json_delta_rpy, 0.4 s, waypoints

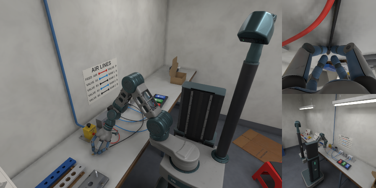R 188 -527 26, 54 -20 -82, 79 46 41, 20, tips 0 -20 158, 20 0 158, 0 20 158, -18 0 158. Base. Camera 662 88 822, -76 -45 -47, -50 87 -1

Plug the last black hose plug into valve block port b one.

{"arm": {"position": {"x": 0.1, "y": -0.1, "z": 0.0}, "grip": 0.00, "thumb": {"thumb_x": 0.0, "thumb_y": 10.4, "thumb_z": 0.0}, "index": {"index_x": -9.4, "index_y": 0.0, "index_z": -0.1}, "middle": {"middle_x": 0.0, "middle_y": -8.8, "middle_z": 0.0}, "ring": {"ring_x": 7.9, "ring_y": 0.0, "ring_z": -0.1}}, "base": {"forward": 0.1, "left": 0.0, "turn_left": 0.0}}
